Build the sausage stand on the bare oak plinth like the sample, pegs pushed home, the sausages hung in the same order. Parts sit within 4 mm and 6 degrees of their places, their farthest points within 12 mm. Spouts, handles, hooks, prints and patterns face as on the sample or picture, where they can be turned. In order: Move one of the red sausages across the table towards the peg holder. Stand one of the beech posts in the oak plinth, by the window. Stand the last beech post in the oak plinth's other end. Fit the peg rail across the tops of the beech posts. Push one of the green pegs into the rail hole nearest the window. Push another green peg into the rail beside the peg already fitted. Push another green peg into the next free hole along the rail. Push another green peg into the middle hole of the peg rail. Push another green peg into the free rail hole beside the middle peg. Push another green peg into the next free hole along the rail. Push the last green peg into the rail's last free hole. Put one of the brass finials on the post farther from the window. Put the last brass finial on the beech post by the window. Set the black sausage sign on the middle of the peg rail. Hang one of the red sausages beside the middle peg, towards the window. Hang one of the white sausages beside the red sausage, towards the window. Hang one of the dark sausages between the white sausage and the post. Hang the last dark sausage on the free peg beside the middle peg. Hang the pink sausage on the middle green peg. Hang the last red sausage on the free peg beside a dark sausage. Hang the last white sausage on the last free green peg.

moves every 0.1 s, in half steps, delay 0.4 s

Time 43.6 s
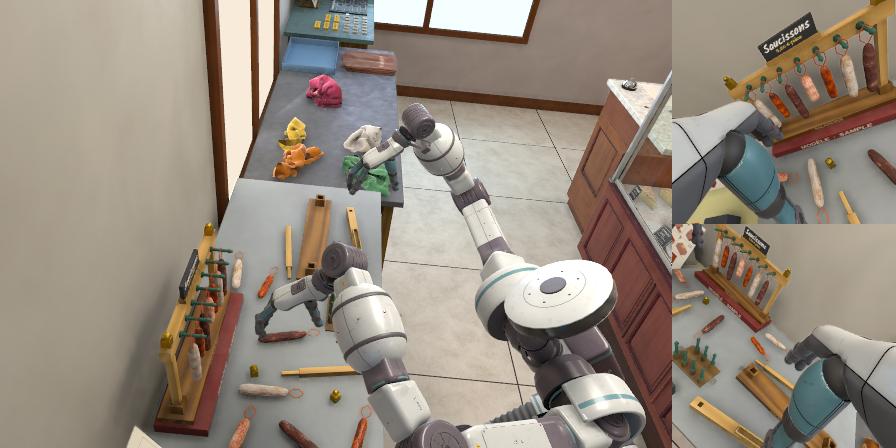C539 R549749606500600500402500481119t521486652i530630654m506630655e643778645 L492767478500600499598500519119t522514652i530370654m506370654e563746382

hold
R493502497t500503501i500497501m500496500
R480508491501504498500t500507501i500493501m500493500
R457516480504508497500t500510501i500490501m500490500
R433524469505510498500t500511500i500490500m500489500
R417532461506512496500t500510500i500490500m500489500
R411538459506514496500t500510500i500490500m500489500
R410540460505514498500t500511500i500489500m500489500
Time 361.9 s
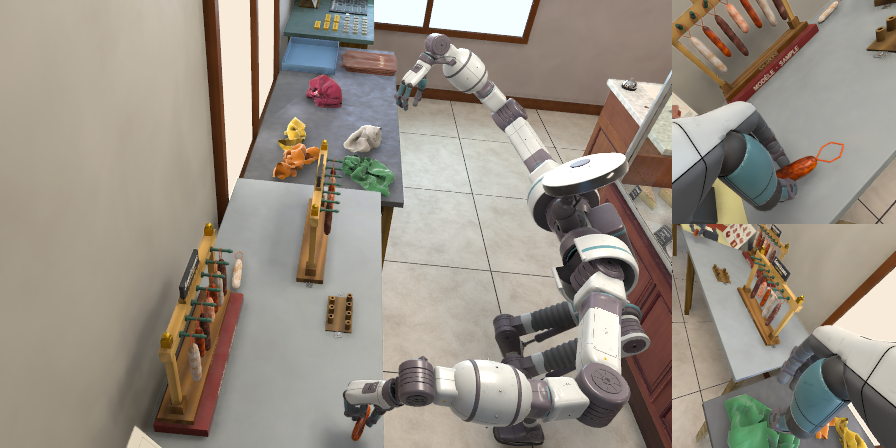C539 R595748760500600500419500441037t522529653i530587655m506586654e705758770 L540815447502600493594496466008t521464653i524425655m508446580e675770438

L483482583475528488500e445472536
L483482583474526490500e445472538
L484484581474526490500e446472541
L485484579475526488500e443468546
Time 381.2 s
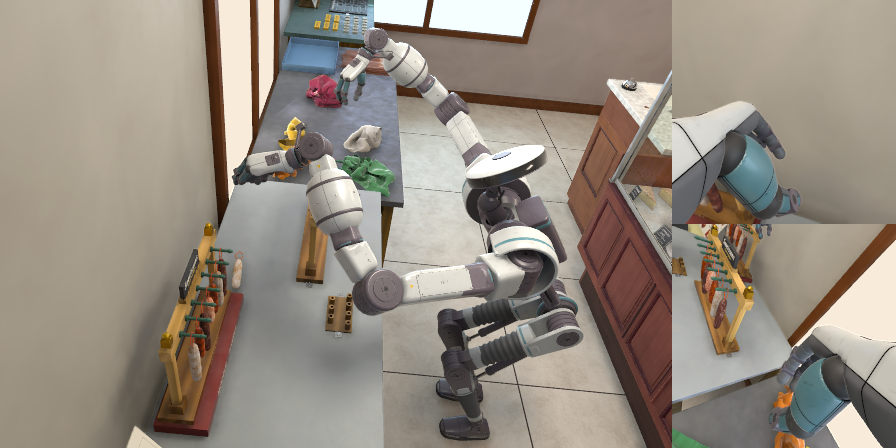C539 R534748763500600500420500441037t522529653i530587655m506586654e644758774 L452740595456584531583526549030t521477653i522407655m509446593e549769511

L490552493491508491500
L487572490486512487500
L486590487483516485500e506528483
L484596488483516485500e505526485
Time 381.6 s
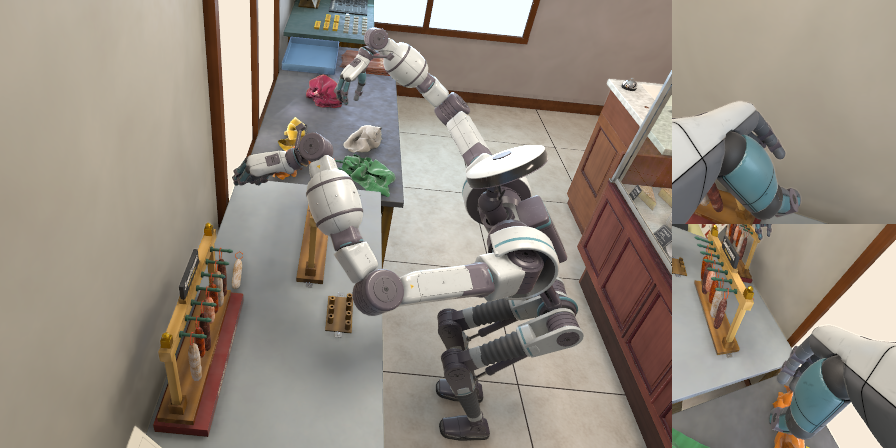C539 R534748763500600500420500441037t522529653i530587655m506586654e644758774 L452741596456584531584525548030t521477653i522407655m509446593e549769511

L484596488483516483500e502524490
L484596488483516483500
L485596489483516483500
L484596488483516483500
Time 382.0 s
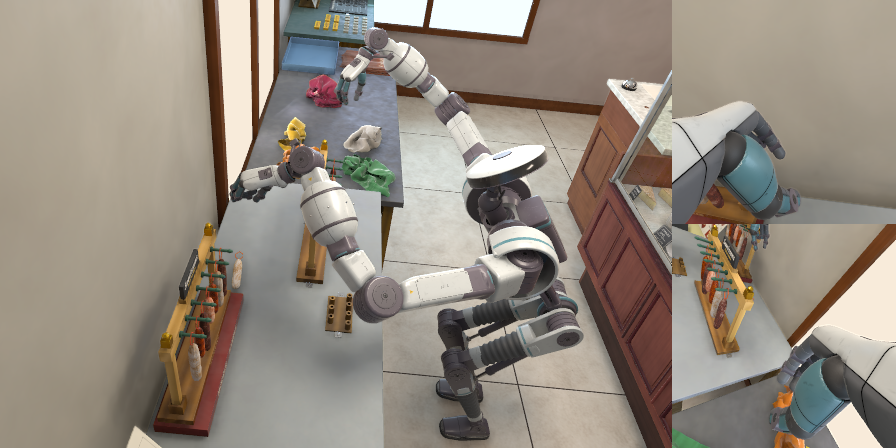C539 R534748763500600500420500441037t522529653i530587655m506586654e644758774 L450758593467591525590522537030t521477653i522407655m509446593e550774509

L485598491483516483500e501524503
L485598491483516483500e500520504
L485594489483516485500e499522506
L485596489484516486500e498526510
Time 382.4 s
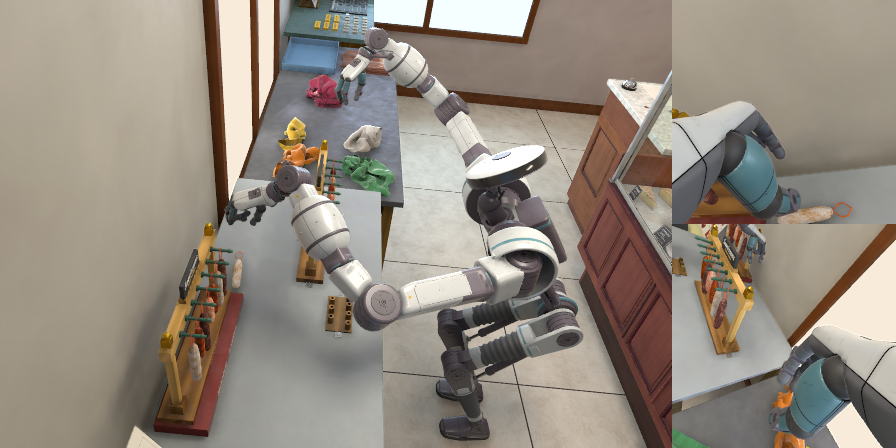C539 R534748763500600500420500441037t522529653i530587655m506586654e644759774 L447776591480596518595516526030t521477653i522407655m509446593e550780508

L488586492488512488500
L492574494491508491500
L497552496
L498530499498502499500
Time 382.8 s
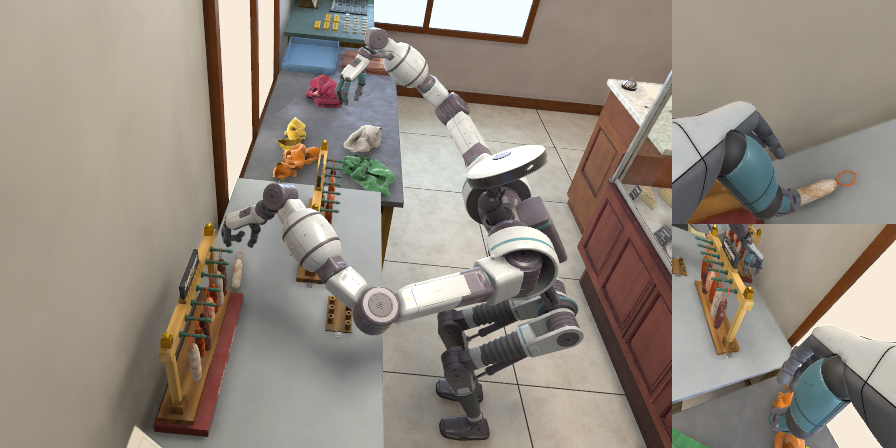C539 R535748763500600500420500441037t522529653i530587655m506586654e644759774 L444799587494600505599505511030t521477653i522407655m509446593e550785509

L500512500
hold
hold
L500504500
